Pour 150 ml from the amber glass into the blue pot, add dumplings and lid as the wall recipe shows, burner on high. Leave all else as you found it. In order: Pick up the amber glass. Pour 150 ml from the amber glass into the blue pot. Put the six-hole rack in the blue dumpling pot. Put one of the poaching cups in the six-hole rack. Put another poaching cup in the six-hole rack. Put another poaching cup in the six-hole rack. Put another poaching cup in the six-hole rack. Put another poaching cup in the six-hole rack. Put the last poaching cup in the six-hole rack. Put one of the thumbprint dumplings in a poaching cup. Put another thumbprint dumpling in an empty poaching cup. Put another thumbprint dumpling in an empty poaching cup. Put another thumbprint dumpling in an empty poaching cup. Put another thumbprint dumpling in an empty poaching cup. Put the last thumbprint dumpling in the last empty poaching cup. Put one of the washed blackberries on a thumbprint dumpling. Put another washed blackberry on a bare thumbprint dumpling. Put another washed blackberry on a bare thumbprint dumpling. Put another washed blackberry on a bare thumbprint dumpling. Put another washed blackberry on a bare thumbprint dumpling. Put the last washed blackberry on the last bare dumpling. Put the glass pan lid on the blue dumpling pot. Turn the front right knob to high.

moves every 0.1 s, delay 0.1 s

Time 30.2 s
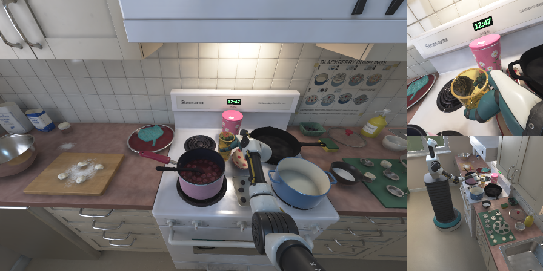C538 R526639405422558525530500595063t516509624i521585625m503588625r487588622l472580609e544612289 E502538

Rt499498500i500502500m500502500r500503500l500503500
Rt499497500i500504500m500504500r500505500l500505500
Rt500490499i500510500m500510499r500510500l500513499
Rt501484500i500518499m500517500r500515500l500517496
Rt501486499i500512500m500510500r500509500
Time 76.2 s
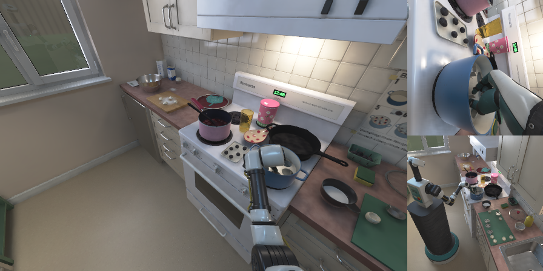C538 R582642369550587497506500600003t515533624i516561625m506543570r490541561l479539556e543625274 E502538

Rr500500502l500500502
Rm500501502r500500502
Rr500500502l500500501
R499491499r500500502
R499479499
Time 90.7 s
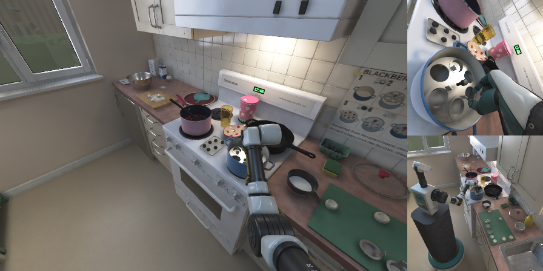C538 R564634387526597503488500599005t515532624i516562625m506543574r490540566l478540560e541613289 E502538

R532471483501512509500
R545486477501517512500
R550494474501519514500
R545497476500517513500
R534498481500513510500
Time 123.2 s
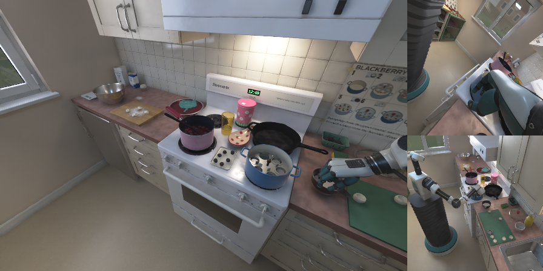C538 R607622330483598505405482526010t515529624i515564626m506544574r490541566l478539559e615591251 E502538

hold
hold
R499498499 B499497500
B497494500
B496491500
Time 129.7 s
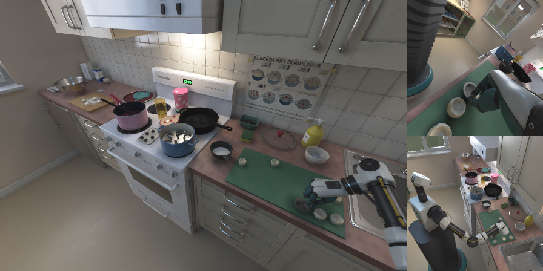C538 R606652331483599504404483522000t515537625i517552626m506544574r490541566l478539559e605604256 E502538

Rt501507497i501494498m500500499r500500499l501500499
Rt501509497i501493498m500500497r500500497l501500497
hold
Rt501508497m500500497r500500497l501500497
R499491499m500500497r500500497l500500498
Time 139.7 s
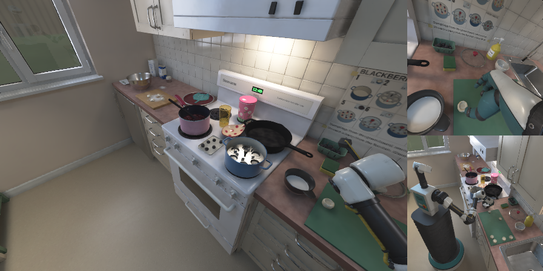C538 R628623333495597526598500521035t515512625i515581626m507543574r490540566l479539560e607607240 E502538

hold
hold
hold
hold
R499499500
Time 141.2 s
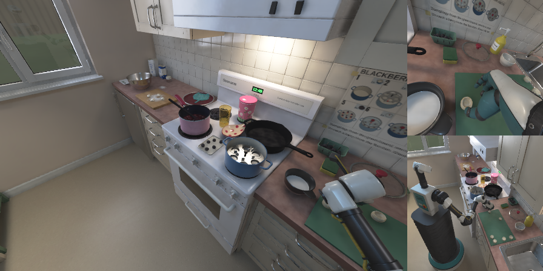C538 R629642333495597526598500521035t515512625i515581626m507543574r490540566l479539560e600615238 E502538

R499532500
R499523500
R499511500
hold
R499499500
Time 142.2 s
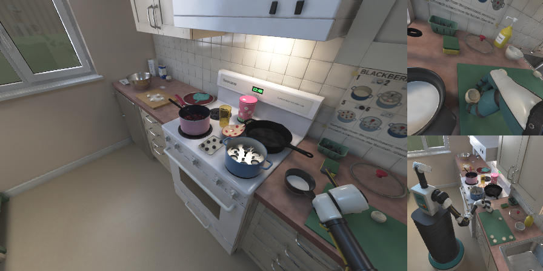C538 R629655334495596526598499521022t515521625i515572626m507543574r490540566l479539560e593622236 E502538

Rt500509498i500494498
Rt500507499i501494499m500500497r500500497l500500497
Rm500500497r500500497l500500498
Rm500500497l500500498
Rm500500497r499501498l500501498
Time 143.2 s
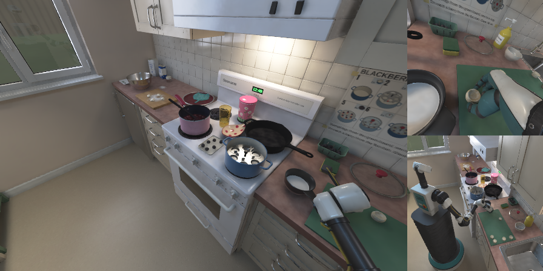C538 R629654333495596526598499521018t515524624i516571625m507543567r490541560l478541554e594621236 E502538

R498444501
R493440505499499500500
R485446511499498500500
R473466521500497500500
R462484530500495500500
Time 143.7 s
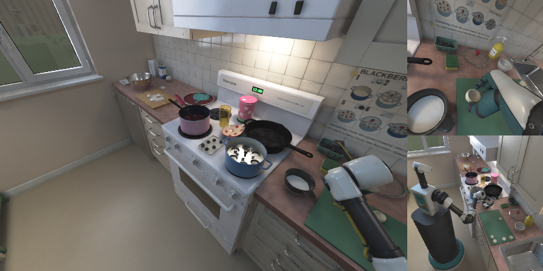C538 R625625337495596526597499523018t515524624i516571625m507543567r490541560l478541554e601613243 E502538

R454496536499495500500
R452498538499495500500
R451499539500494500500
R453499537500494500500
R453499536500495500500
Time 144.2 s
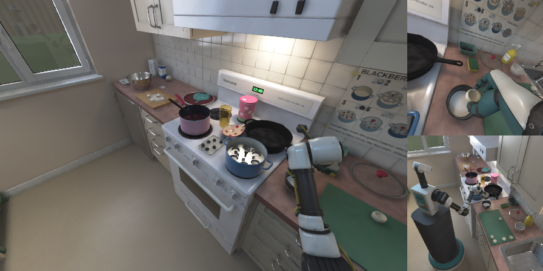C538 R603623355492597524595500532018t515524624i516570625m507543567r490541560l478541554e571623269 E502538

R452499537501495500500
R452499537501494500500
R452498537500494500500
R452498537500495500500
R452498537500495500500
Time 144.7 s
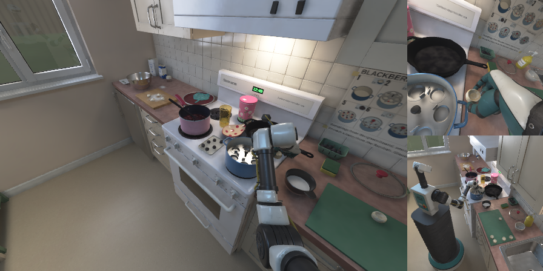C538 R578623375489597523591500541018t515524624i516570625m507543567r490541560l478541554e547617284 E502538

R453499536501495500500
R452498536501494500500
R452498537501494500500
R453498536501495500500
R459499531501496500500
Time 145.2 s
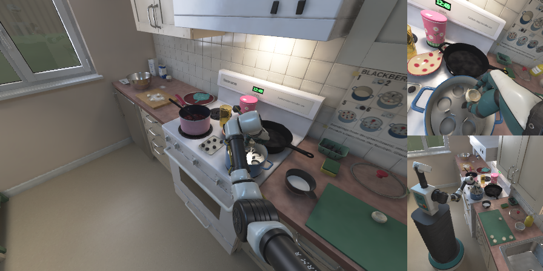C538 R554623395487597522587500550018t515524624i516570625m507543567r490541560l478541554e532605295 E502538

R468498524500496500500
R481498514
R493498504
hold
hold
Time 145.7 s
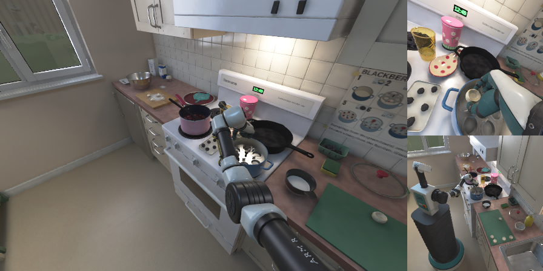C538 R543623404487597521584500554018t515524624i516570625m507543567r490541560l478541554e527593301 E502538

R499498499
R499499499
R499507499501500500500
R499518499
R499527498
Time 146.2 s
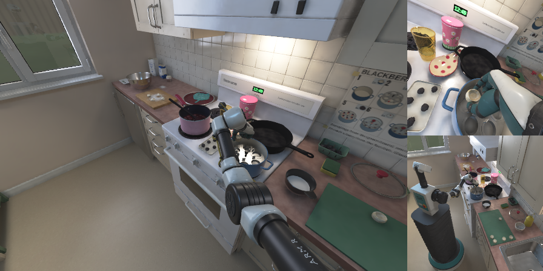C538 R543625404486597522584500554018t515524624i516570625m507543567r490541560l478541554e527594300 E502538

R500529499
R499526499501500501500t501505499m500501499r500501499
R499519499
R499514499
R499513498t501504499
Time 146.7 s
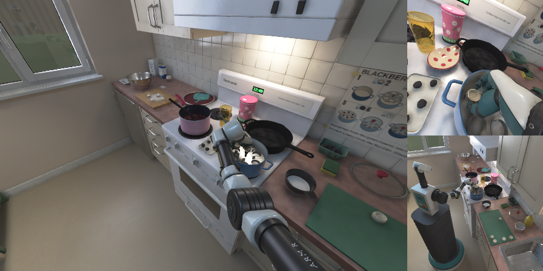C538 R543639404485596522584500554018t516525624i516570625m507544566r490542559l478541554e528597299 E502538

R499508498t500502500i500498500
R499502499t500499500i500501500
Rt499497500i500503500
Rt500495500i500505500
Rt500493500i500506500m500499503r500500502l500500502
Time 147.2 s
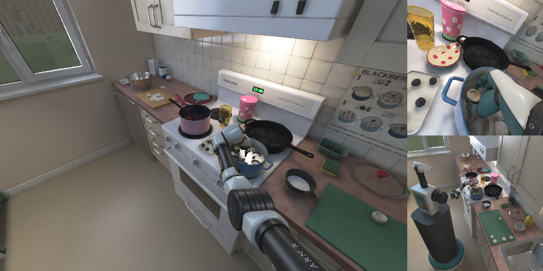C538 R543643404485596522584500554021t516522624i515573625m507544566r490542559l478541554e528598299 E502538

Rt500494500i500504500m500499505l501498503
Rm500500506
Rm500500505r500500502l501499503
hold
Rr500500502
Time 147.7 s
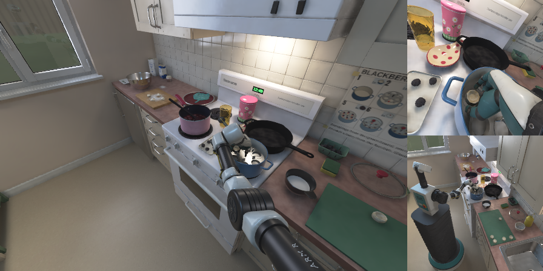C538 R543643404485596522584500554030t516516624i515578625m507544573r490542562l479539558e528598299 E502538

Rr500500502l500500502
hold
hold
Rr500499501
hold
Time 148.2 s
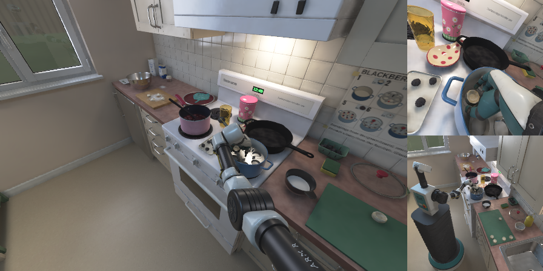C538 R543643404485596522584500554030t516516624i515578625m507543574r490542565l479539560e528598299 E502538

R499498498r500499501
hold
hold
hold
R498485498
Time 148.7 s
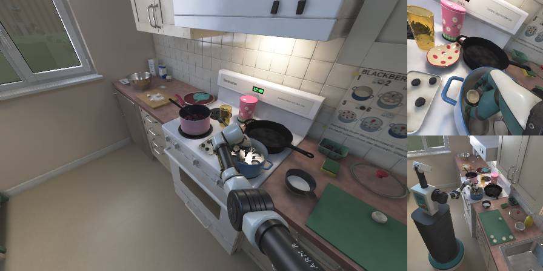C538 R543643404485596522584500554030t516516624i515578625m507543574r490540566l479539560e528598298 E502538

R499470498
R503456496500501499500
R509451492499502499500t499497500i499504500
R524463483498503499500
R538481474497505499500i500503500
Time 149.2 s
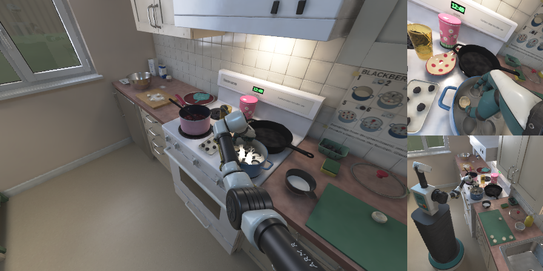C538 R546625401486597522585500552032t515514624i515580625m507543574r490540566l479539560e528597299 E502538

R547494468497507499500
R547496467497507500500t500499500
R547498467497507499500
R546498468497506499500
R546499468497506499500
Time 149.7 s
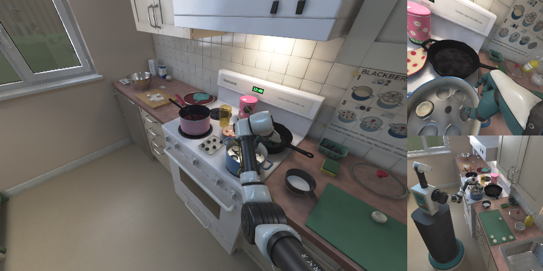C538 R570623386490598519591501542035t515513624i515581625m507543574r490540566l479539560e537607294 E502538

R546498468497507499500
R546498468496507499500
R547497468496507499500
R546497468497507499500
R546498468497507499500
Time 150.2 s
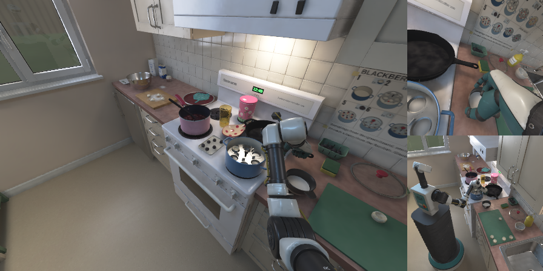C538 R594623369493599514595502531035t515512624i515581625m507543574r490540566l479539560e554614287 E502538

R546498468497506499500
R547497468497506499500
R547497467497507499500
R547497467497507499500
R546498468497507499500
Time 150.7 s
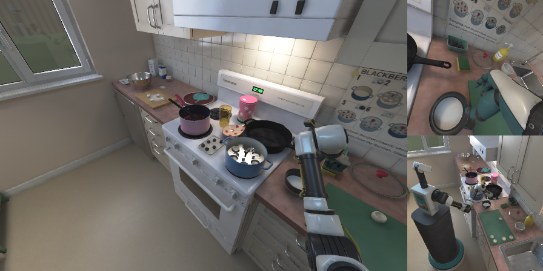C538 R619623353496599510598502519035t515512624i515581625m507543574r490540566l479539560e575615277 E502538

R546498468497507498500
R546497468497507498500
R546497468497506499500
R546497468497506499500
R546497468497507499500
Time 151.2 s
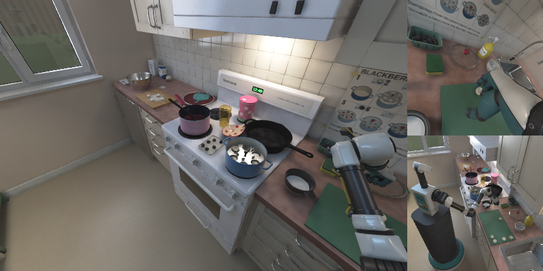C538 R644623336499600505600501508035t515512624i515581625m507543574r490540566l479539560e596610263 E502538

R545497469497507499500
R544498470497506499500
R537498474498505499500
R528497480499504499500
R515497489
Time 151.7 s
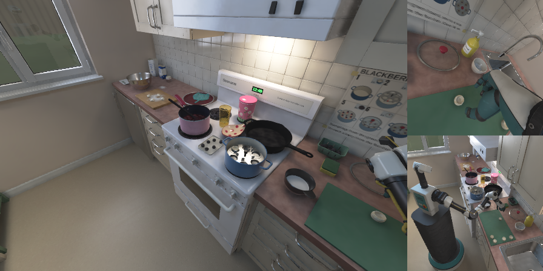C538 R666622322500600501600500497035t515512624i515581625m507543574r490540566l479539560e611598250 E502538

hold
hold
hold
hold
hold
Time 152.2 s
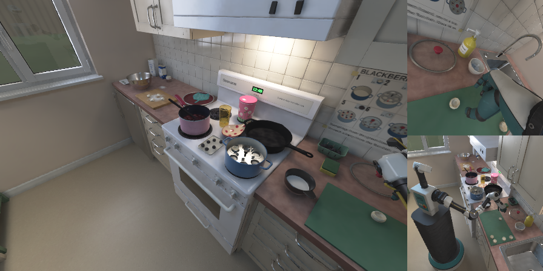C538 R669622320500600500600500496035t515512624i515581625m507543574r490540566l479539560e613596247 E502538

hold
hold
R499513500
R499529500499501500500
R499544499
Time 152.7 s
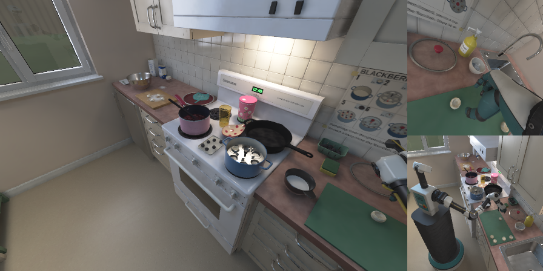C538 R669626320500600500600500496035t515512624i515581625m507543574r490540566l479539560e613597248 E502538

R499551500500500500500
R499549499
R499542499
R499532499
R498523499
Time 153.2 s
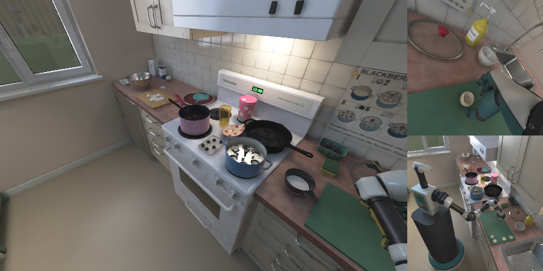C538 R669651320500600499600500495035t515512624i515581625m507543574r490540566l479539560e605607249 E502538

R498511499
R499503499
hold
Rt500506500i500494500
Rt500512500i500488500
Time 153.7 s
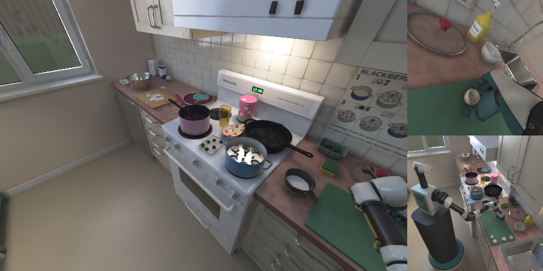C538 R669655320500600500600500495035t515513624i515581625m507543574r490540566l479539560e603609250 E502538

Rt500512500i500488500
Rt500503500i500497500l500500499
Rt501504499i501496499m500500497r500500497l501500497
Rt501506499i501494499
Rm500500497r500500497l501500497
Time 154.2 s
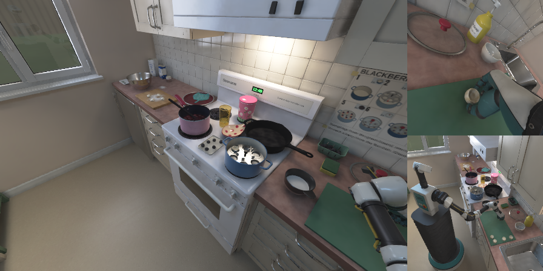C538 R669655320500600500600500495021t515522624i516572625m507544572r490540564l479539558e603609250 E502538

Rm500500497r500500497l500500498
Rt500505499m500500497l500501498
Rm500500497r500501498l500501498
Rt500505499i500495499r500501498
hold
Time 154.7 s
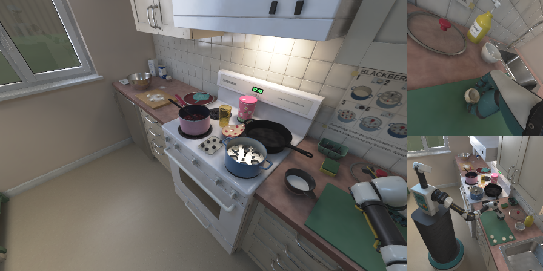C538 R669655320500600500600500495020t515523624i516571625m507544568r490540560l479540555e603609250 E502538

R499490500
R499476500
R499460499
R499447499
R495441501500499500500
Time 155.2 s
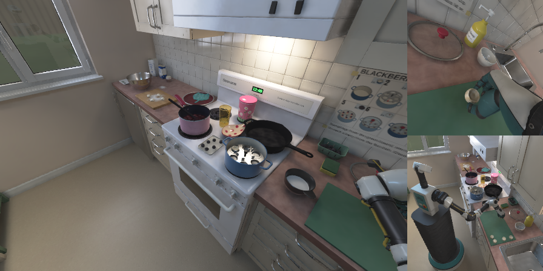C538 R669644320500600500600500495019t515523624i515570625m507544567r490541559l479540554e606606249 E502538

R489441505500496500500
R476454511499491500500
R461474520499485501500
R449490526500481501500
R446496528500479500500
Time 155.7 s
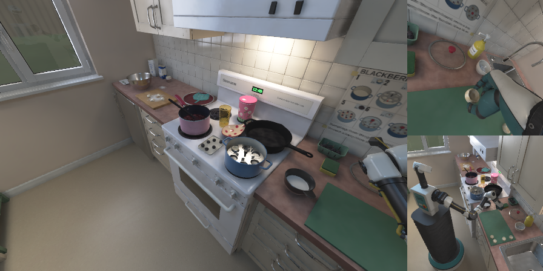C538 R657623326500600499599500511019t515523624i515570625m507544567r490541559l479540554e610600249 E502538

R446498528500478500500
R445499528500477501500
R446499528500476501500
R446499528500475500500
R447499528500475500500
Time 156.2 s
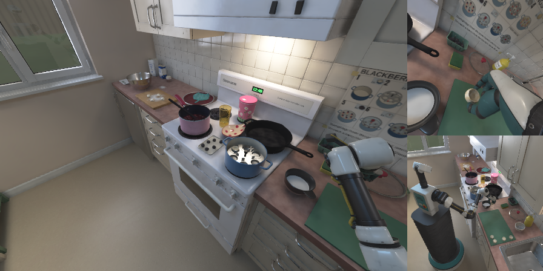C538 R630623341500600499587500550018t515523624i515570625m507544567r490541559l479540554e597612257 E502538

R446499528500475500500
R445498528500475501500
R446498527500475501500
R446498527501475500500
R446499527501474500500
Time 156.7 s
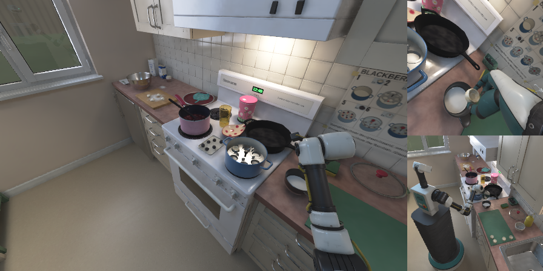C538 R602623356500600499556501583018t515523624i515570625m507544567r490541559l479540554e578619270 E502538

R446499527500474500500
R446498527500475501500
R446498527500476501500
R446498527501476500500
R446498527501476500500
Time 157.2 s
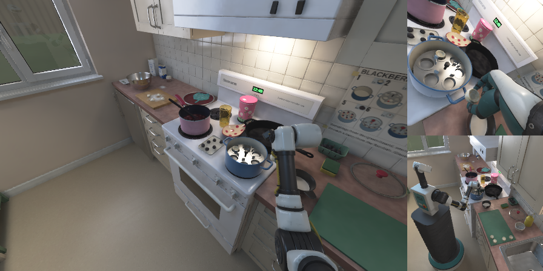C538 R575623370500600499514501599018t515524624i515570625m507544567r490541559l479540554e558618281 E502538

R446498527500477500500
R446498527500478501500
R446498527501478501500
R452498524501481500500
R461498519501485500500
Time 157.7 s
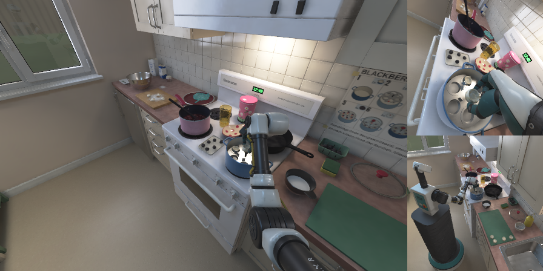C538 R547623385500600499473501596018t515524624i515570625m507544567r490541559l479540554e542609292 E502538

R474498511501491500500
R487498504500496501500
hold
hold
R500498499501500500500
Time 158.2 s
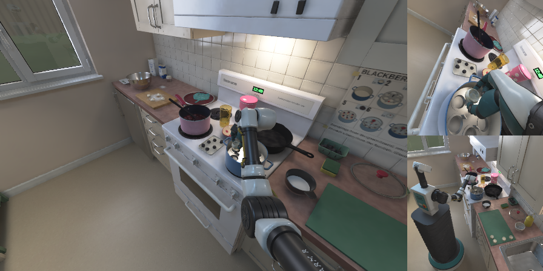C538 R539623390500600499462501592018t515524624i515570625m507544567r490541559l479540554e537604296 E502538

hold
R499500499
R499510498
R499520498
R499528498500500499500
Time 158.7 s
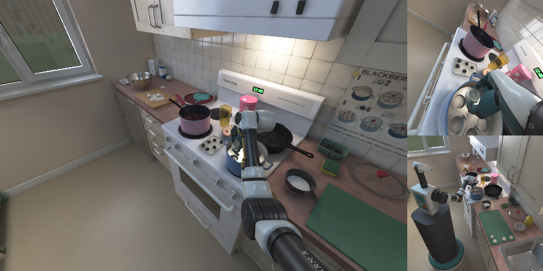C538 R539626389500600500462500592018t515524624i515570625m507544567r490541559l479540554e537605295 E502538

R499530499
R498525499
R498518499
R499514499
R499513499
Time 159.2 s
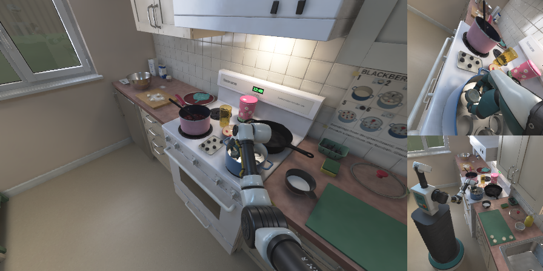C538 R538639389500600500462500592018t515524624i515570625m507544567r490541559l479540554e537609292 E502538

Rt500501500i500499500
R499502498t500499500i500501500
Rt500497500i500503500
Rt500495500i500505500
Rt500494500i500506500m500500503r500500502l500500502
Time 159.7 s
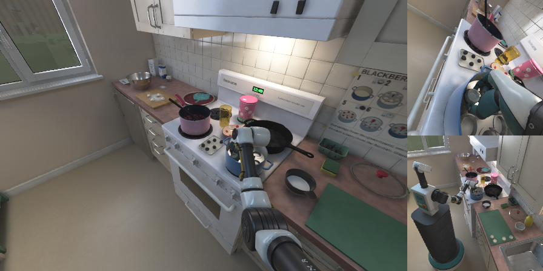C538 R539643389500600500462500592021t515522624i515571625m507544567r490541559l479540554e537610291 E502538

Rm500500505r500500503l500499503
Rm500500505r500500504
Rm500500504l501499503
Rr500500502l500500502
Rr500500502l500500502
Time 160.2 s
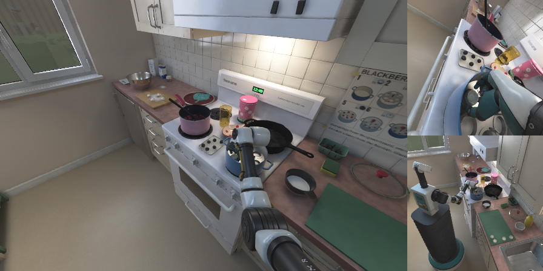C538 R539643389500600500462500592029t515516624i515577625m507543573r490541564l479539558e537610291 E502538

hold
Rr500499502
hold
R499490499
R499476499
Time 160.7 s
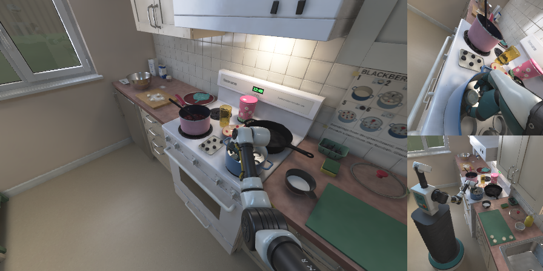C538 R539642389500600500462500592029t515516624i515577625m507543574r490540566l478539559e537610291 E502538

R502461498500501500500
R508451495500503501500
R523457489501507502500t500496500i500504500
R540475483501513503500
R551492478500517504500
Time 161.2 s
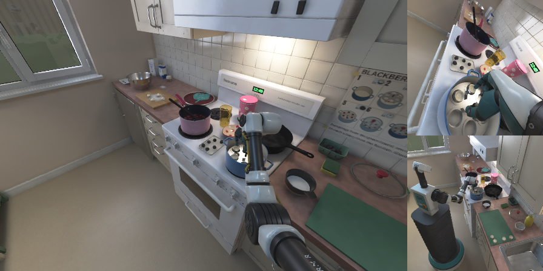C538 R543625388499600501467499594031t515515624i515578625m507543574r490540566l478539559e540607293 E502538

R556497476500519504500
R556498476501519504500
R555499476501519505500
R554499477501519505500
R554498477501519504500
